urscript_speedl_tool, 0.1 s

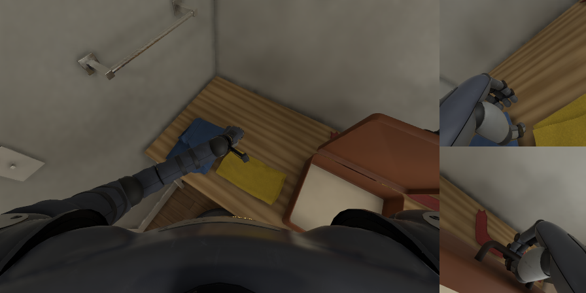R 604 396 219, -10 98 -17, 53 20 83, 0, tips 14 42 123, 23 50 124, 6 49 123, -10 43 55, -22 42 51. L 80 682 372, 11 98 17, -52 20 -83, 36, tips 15 -21 124, 21 -73 125, 4 -73 125, -13 -73 122, -28 -75 109. Base. Head 0 63. Camera 1589, 0 89 45, 100 0 0

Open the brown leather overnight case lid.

speedl(in_tool([-0.003, 0.083, -0.018, 0.21, 0.01, 0.00]), a=5) # right
rq_move(255) # right
set_thumb([0.000, 0.000, 0.000]) # right
set_index([0.000, 0.000, 0.000]) # right
set_middle([0.000, 0.000, 0.000]) # right
set_ring([0.000, 0.000, 0.000]) # right
set_little([0.000, 0.000, 0.000]) # right
speedl(in_tool([0.000, 0.000, 0.000, 0.00, 0.00, 0.00]), a=5) # left
rq_move(160) # left
set_thumb([0.000, 0.000, 0.000]) # left
set_index([0.000, 0.000, 0.000]) # left
set_middle([0.000, 0.000, 0.000]) # left
set_ring([0.000, 0.000, 0.000]) # left
set_little([0.000, 0.000, 0.000]) # left
set_base([0.000, 0.000, 0.00])
set_head([0.00, 0.00])
